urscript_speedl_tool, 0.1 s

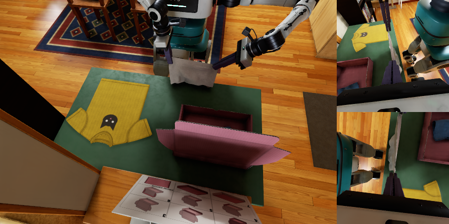R -25 704 678, 14 99 -3, -22 0 -98, 2. L 190 702 631, -69 70 16, 22 -1 98, 2. Base. Camera 903, -4 87 49, 100 5 0

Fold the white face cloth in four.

speedl(in_tool([-0.009, 0.072, 0.066, 0.00, 0.00, 0.00]), a=5) # right
rq_move(255) # right
speedl(in_tool([-0.045, -0.074, 0.046, 0.00, 0.00, 0.00]), a=5) # left
rq_move(255) # left
set_base([0.000, 0.000, 0.00])
